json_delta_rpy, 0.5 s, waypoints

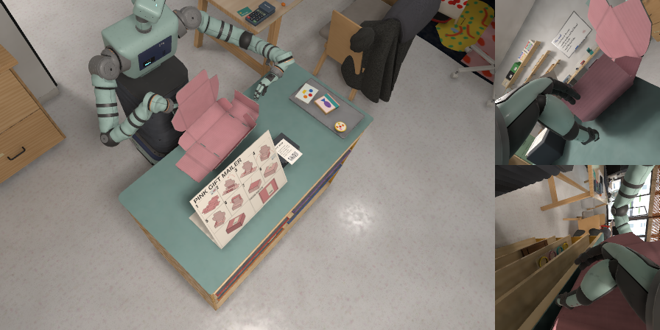R 425 -72 872, 52 13 -84, -25 97 0, 59, tips 13 4 105, 18 75 105, 3 75 105. L 589 246 920, 8 -48 -87, -13 86 -49, 59, tips 13 -3 105, 18 -75 105, 3 -75 106. Base. Camera 1256 -579 2239, -30 35 -89, 70 72 5

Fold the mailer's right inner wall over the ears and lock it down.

{"right": {"position": {"x": 0.6, "y": 58.0, "z": -2.0}, "rotation": {"roll": 1.0, "pitch": -3.6, "yaw": -0.1}, "thumb": {"thumb_x": 0.1, "thumb_y": 0.1, "thumb_z": 0.0}, "index": {"index_x": 0.5, "index_y": 0.4, "index_z": -0.2}, "middle": {"middle_x": 0.0, "middle_y": 0.2, "middle_z": 0.0}}, "left": {"position": {"x": 0.2, "y": 0.1, "z": 0.5}, "thumb": {"thumb_x": -0.3, "thumb_y": -0.7, "thumb_z": 0.1}, "index": {"index_x": 0.1, "index_y": -0.8, "index_z": 0.1}, "middle": {"middle_x": -0.2, "middle_y": 0.6, "middle_z": 0.0}}, "base": {"forward": 0.0, "left": 0.1, "turn_left": 0.0}}
